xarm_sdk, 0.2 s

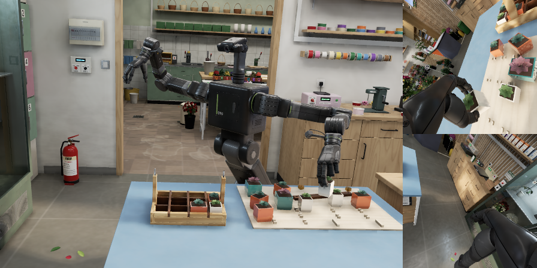R 324 -437 411, 0 0 -100, 100 0 0, 96, tips 15 -12 123, 21 106 124, 4 106 125, -13 107 122, -28 104 102. L 227 654 153, -4 21 -98, -99 -16 0, 40, tips 15 -19 124, 24 -74 126, 7 -74 125, -10 -42 58, -21 -41 52. Base. Camera 1499 1213 657, -69 -67 -26, -71 71 5
right.set_servo_cartesian([323.7, -437.3, 410.8, 179.8, 0.1, 89.9])
right.set_gripper_position(850)
right.move_thumb(14.9, -12.0, 123.1)
right.move_index(21.1, 105.7, 124.2)
right.move_middle(3.9, 106.3, 125.3)
right.move_ring(-12.5, 106.7, 121.6)
right.move_little(-28.2, 104.4, 102.2)
left.set_servo_cartesian([226.9, 653.5, 153.0, 179.9, 12.5, -81.0])
left.set_gripper_position(357)
left.move_thumb(15.0, -18.7, 124.2)
left.move_index(24.0, -73.9, 125.5)
left.move_middle(6.6, -74.1, 125.3)
left.move_ring(-10.0, -42.0, 57.5)
left.move_little(-21.5, -41.1, 52.4)
base.move(0.0, 0.0, 0.0)

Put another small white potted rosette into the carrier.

right.set_servo_cartesian([323.8, -437.4, 410.6, 179.9, 0.0, 89.9])
left.set_servo_cartesian([261.3, 605.5, 154.4, 179.6, 12.1, -90.5])
left.set_gripper_position(229)
left.move_thumb(15.8, -25.3, 123.5)
left.move_index(23.6, -70.1, 125.0)
left.move_middle(6.4, -70.9, 124.3)
left.move_ring(-10.4, -41.4, 58.1)
left.move_little(-21.2, -41.1, 52.3)
